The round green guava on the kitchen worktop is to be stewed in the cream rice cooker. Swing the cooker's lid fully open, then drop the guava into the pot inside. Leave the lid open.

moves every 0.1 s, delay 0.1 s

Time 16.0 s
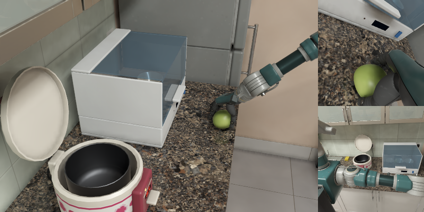C533 R564687512500600500429500571079t515505624i521602625m504596625r487597622l472598606e648587491

Rm500495500r500496500l500495502
Rm500495500r500496500
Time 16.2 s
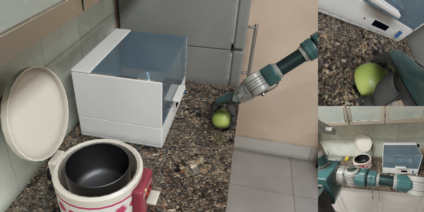C533 R564687512500600500429500571074t515509624i521602625m504593625r487595622l473596607e648587491

Rt500508500i500499500m500499500r500499500l500501500
R500499498t500517499i500494502m500497500
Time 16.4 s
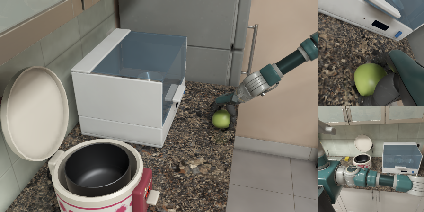C533 R564687512500600500429500571074t516508624i521602625m504591625r487592622l472592608e648587491

Rt501526497i500490503m500495500
R500496498m500493500
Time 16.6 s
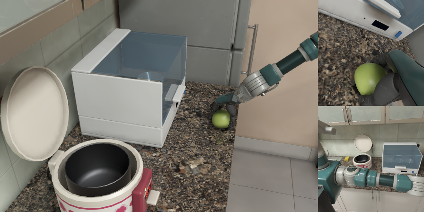C533 R564687512500600500429500571069t515511624i521599626m504592625r487592622l473593608e648587491

R500488498i500491502m500491499
R499478496
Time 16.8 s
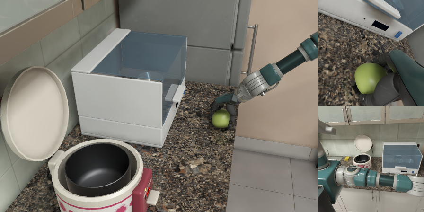C533 R564686512500600500429500571067t515513624i521598627m504591625r487592622l473593608e648587491

R496468491
R491464484i499493501r500499500
